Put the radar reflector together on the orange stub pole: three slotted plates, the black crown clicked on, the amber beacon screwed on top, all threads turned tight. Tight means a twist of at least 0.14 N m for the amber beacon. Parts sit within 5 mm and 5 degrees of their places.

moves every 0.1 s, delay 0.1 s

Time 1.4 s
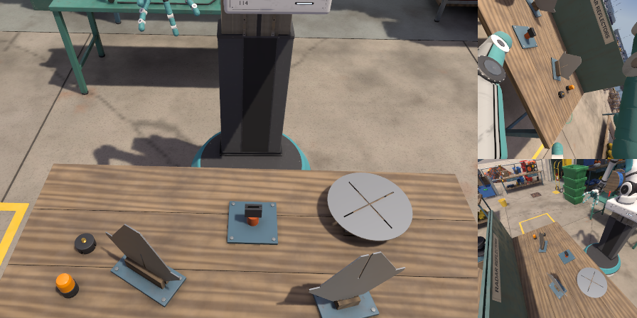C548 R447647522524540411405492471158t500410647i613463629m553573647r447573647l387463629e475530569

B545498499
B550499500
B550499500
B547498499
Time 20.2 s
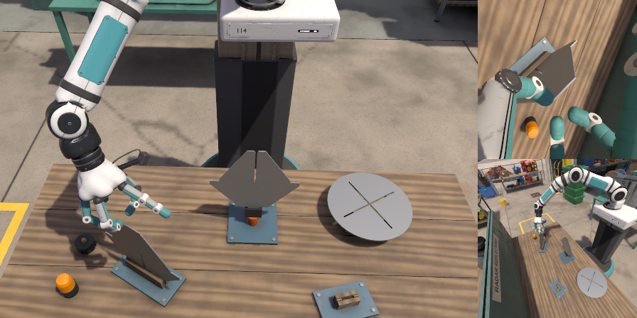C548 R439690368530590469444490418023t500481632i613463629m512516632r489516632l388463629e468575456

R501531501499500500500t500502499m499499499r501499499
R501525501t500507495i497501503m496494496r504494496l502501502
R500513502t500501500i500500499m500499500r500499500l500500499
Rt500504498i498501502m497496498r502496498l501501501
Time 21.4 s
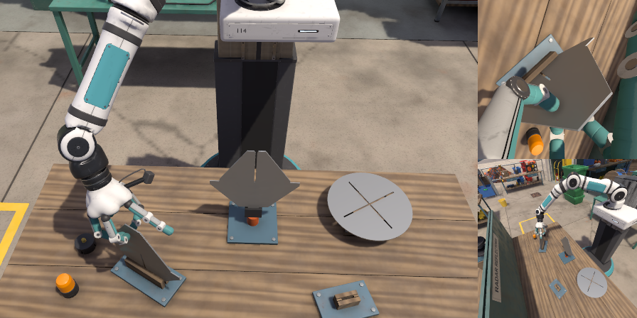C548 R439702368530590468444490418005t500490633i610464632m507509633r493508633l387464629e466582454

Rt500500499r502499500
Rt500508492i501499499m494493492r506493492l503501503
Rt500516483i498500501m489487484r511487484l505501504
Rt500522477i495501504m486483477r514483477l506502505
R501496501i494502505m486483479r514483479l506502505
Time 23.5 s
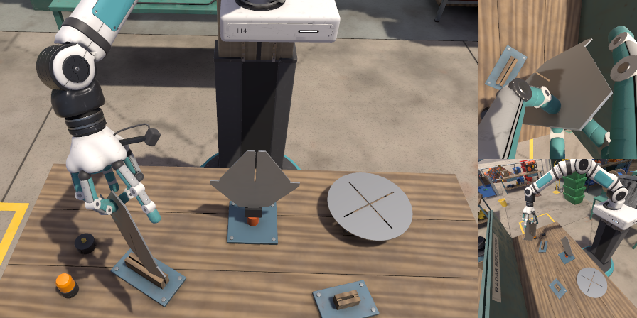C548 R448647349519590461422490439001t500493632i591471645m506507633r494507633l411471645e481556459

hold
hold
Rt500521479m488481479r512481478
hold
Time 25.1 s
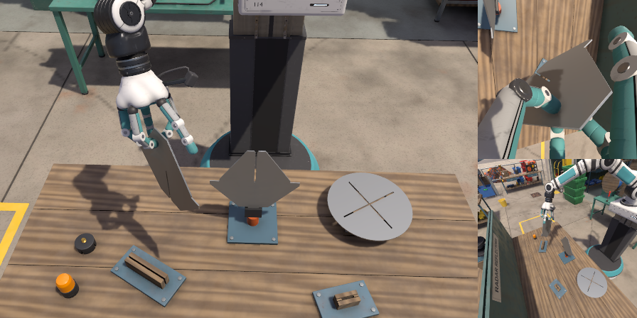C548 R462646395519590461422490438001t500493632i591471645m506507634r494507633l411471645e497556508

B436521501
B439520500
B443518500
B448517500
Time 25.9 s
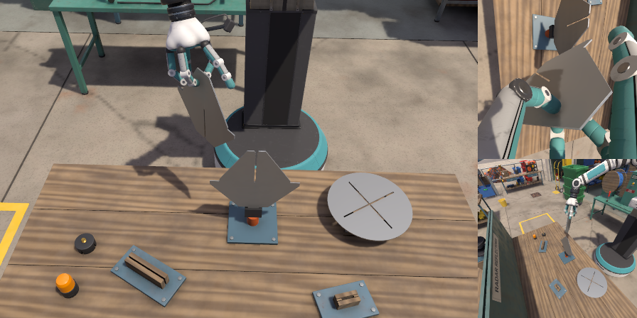C548 R478646439519590461422490438001t500493632i591471645m506507634r494507633l411471645e511557549

B488504500
hold
hold
hold
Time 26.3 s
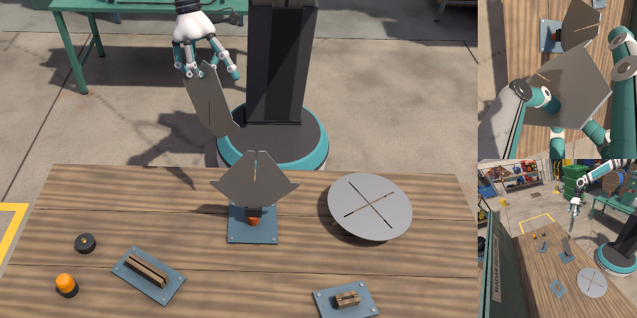C548 R480646445519590461422490438001t500493632i591471645m506507634r494507633l411471645e513557555

hold
hold
hold
hold
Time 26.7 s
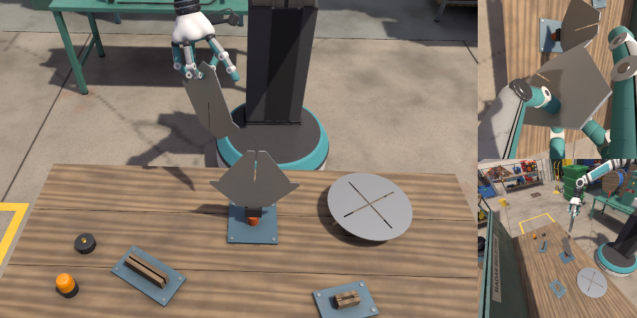C548 R479646445519590461422490438001t500493632i591471645m506507634r494507633l411471645e513557555

hold
R508489494500504500500r511479476
R516479486500509500500
R521469481500513500500
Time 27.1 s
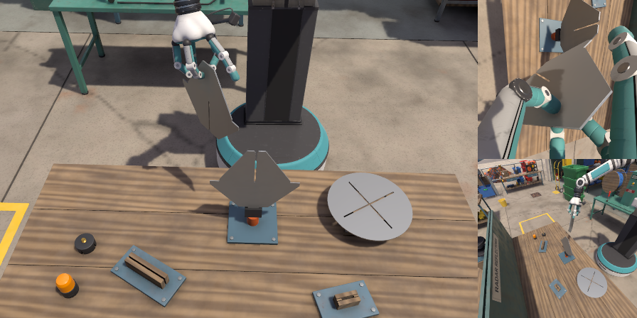C548 R480645444518590461420490440001t500493632i591471645m506507634r494507633l411471645e513556555

R523463480500515500500
R524458479499515500500
R524458479499516500500
R524461478500516500500
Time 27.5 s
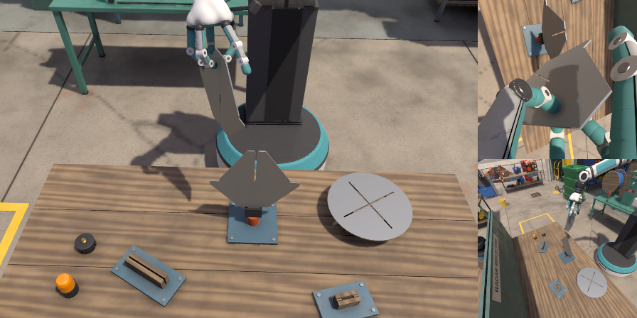C548 R489631435510590458410490458001t500493632i591471645m506507634r494507633l411471645e521553554

R525464476500516500500t500521478m490480479
R529473472500516500500
R532484469499516500500
R530504471499516500500
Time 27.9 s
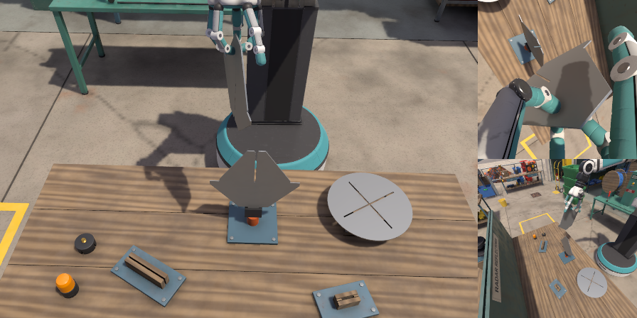C548 R500616423499590457402490481001t500493632i591471645m506507634r494507633l411471645e528557549

R525520476499515500500
R517526485499513500500
R509522493499510500500
R503512499
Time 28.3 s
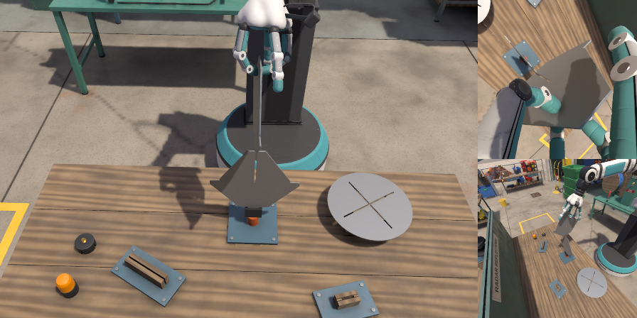C548 R511624412489590458401490505001t500493632i591471645m506507634r494507633l411471645e534570539

hold
R499499502
hold
hold
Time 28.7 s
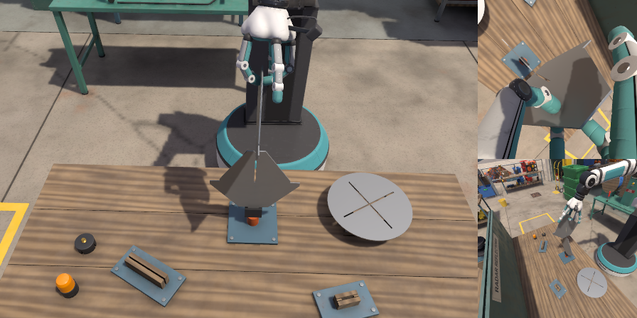C548 R512626412488590458401490507001t500493632i591471645m506507634r494507633l411471645e535571539

hold
R499498502
R498498503
hold
hold
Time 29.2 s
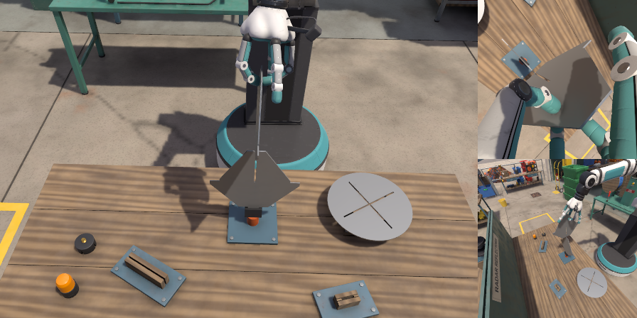C548 R511626412488590458401490507001t500493632i591471645m506507634r494507633l411471645e534571539

hold
R501504506497500499500m491480480r510479476
R501509510494500499500
R500514511493500499500
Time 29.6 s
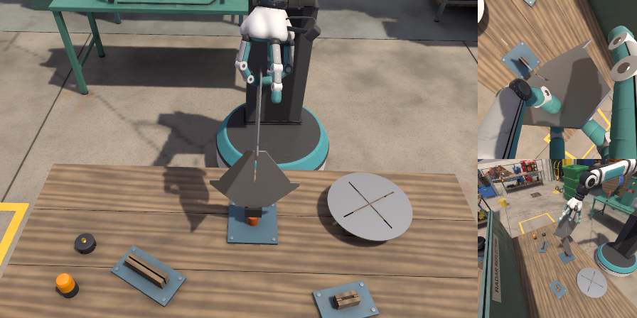C548 R511628412488589457401490507001t500493632i591471645m506507634r494507633l411471645e534568541

R500522508
R500530503498499500500
R500533500
R500533500
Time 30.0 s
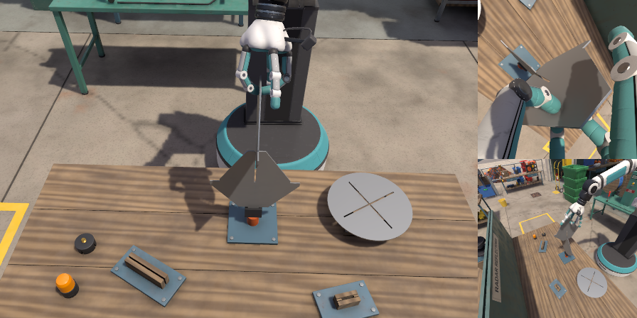C548 R512637415489586451401491507001t500492632i591471645m506507634r494507633l411471645e534562544

R500532501
R500529501
R500523501
R500518501
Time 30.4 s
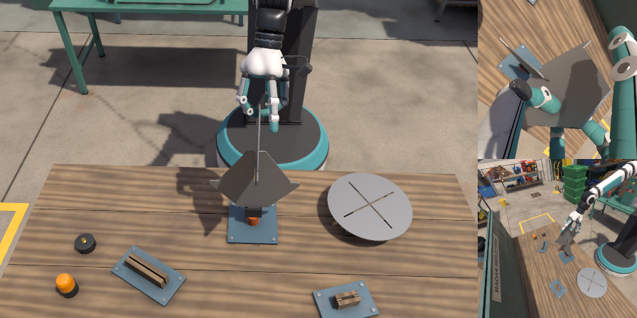C548 R512652414489586451401491507001t500492632i591471645m506507634r494507633l411471645e534566541

R499515501
R499517501
R499520500
R500523499501500500500
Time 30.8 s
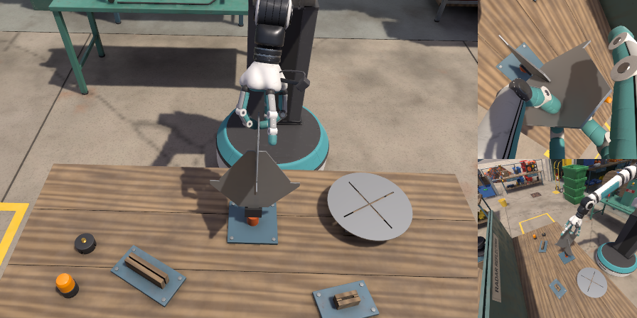C548 R512661414489586451401491507001t500492632i591471645m506507634r494507633l411471645e534572539

R500526498
R500527498501501500500
R500527498501501500500
R500525499501500500500
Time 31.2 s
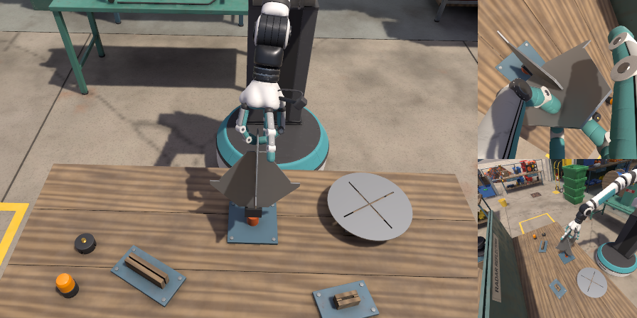C548 R512672413489587452401491507001t500492632i591471645m506507634r494507633l411471645e533578536

R500522499m492480480
R500517500
R500512501500500500500
R499506501
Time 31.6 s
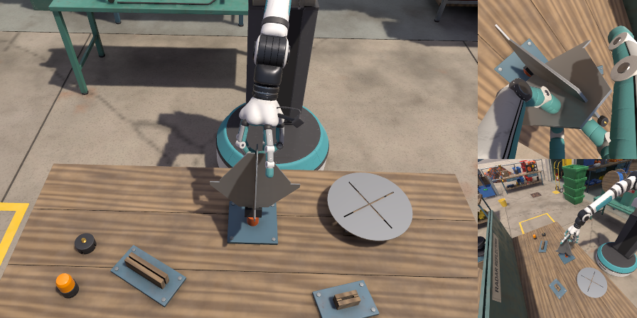C548 R512683412489588454401491507001t500492632i591471645m506507634r494507633l411471645e533587533

hold
hold
hold
R500498501
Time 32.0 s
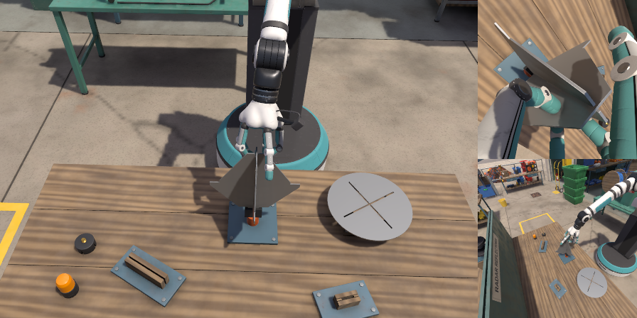C548 R512684412489588454401491507001t500492632i591471645m506507634r494507633l411471645e533588533

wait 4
R499500501t500513488m495489490r506487488
R500500501t500501499m499499499r501498499
R500501502t500499500m501500500r499500500
Rm501501500r499501500
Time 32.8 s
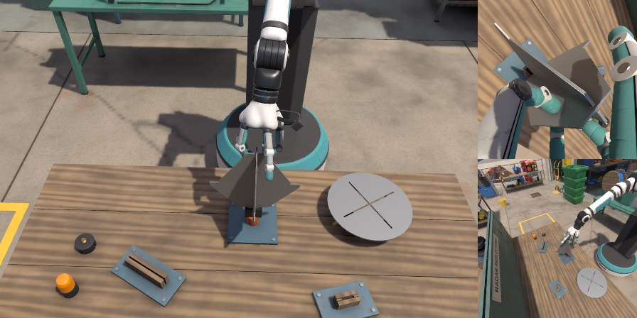C548 R512684411489588454401491507002t500492632i591471645m506507634r494507633l411471645e533588533

Rt500499500m501501500r499501500
Rt500499500m501501500r499501500
Rt500495500m502504500r498503500
Rt500491500i510496494m504507499r497506499l488496493
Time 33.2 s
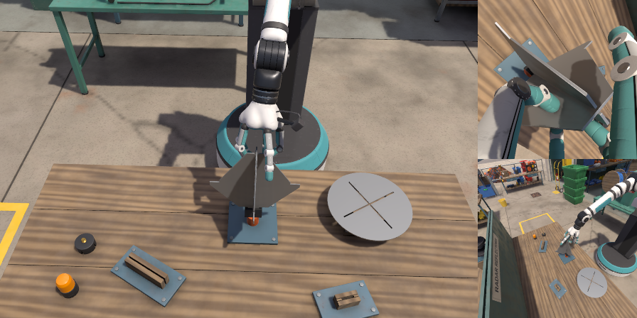C548 R512684412489588454401491507006t500490633i591471645m508509634r492509634l411471645e533588533

Rt500489500i513496492m505509498r495508499l485495491
Ri513496492m504506499l485495491
Ri511497492m502503500r498504500l488496491
Rt500499500i508497493l491497492
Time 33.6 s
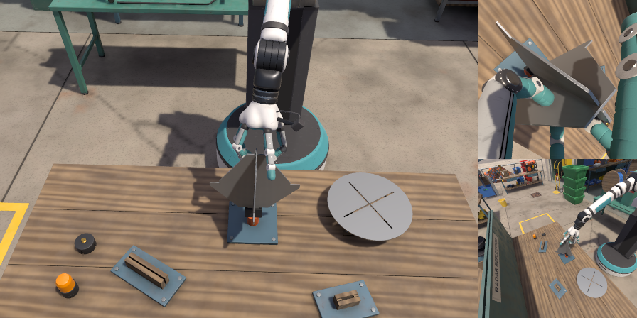C548 R512684412489588454401491507026t500479633i606466636m512517632r488517633l394466636e533588533

Ri506498495l493498494
hold
Ri504499496l498499498
Ri504499496
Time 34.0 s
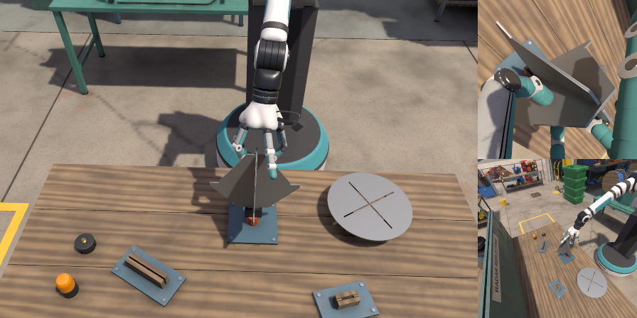C548 R512684412489588454401491507026t500479633i610465632m512517633r488517633l387464629e533588533

R500492501i503499497
R500478501l497499497
R501464502501498501500l497499497
R503457504503495503500i503499497l496499496
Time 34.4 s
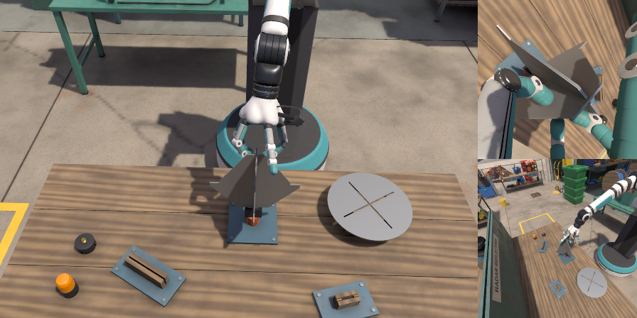C548 R512676412489588454401490506026t500479633i611464631m512517633r488517633l389464631e533583535

R508458507506490508500l497499497
R515466511509482514500
R521478514512476518500i503499497
R527491518513474519500
